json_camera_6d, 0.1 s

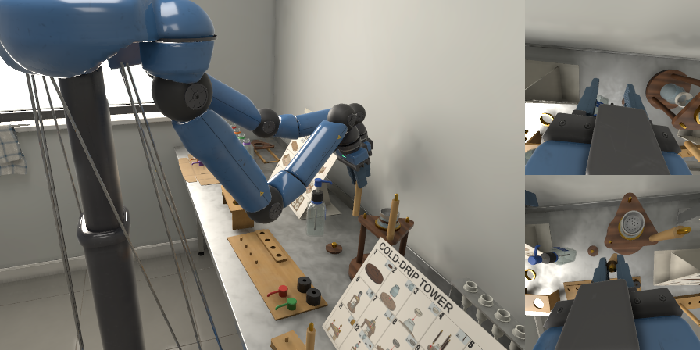R 289 18 1195, 34 77 54, 43 38 -82, 19. L 369 -16 1470, 24 86 45, 21 40 -89, 48. Base. Camera 824, 1 -92 -40
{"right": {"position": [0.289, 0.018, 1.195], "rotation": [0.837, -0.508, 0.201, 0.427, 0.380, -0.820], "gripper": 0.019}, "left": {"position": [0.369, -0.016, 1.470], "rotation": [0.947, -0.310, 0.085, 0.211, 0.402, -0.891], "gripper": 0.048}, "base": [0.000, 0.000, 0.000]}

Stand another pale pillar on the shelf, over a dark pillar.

{"right": {"position": [0.318, 0.002, 1.216], "rotation": [0.794, -0.535, 0.290, 0.520, 0.349, -0.780], "gripper": 0.000}, "left": {"position": [0.369, -0.016, 1.470], "rotation": [0.947, -0.310, 0.085, 0.211, 0.402, -0.891], "gripper": 0.048}, "base": [0.000, 0.000, 0.000]}
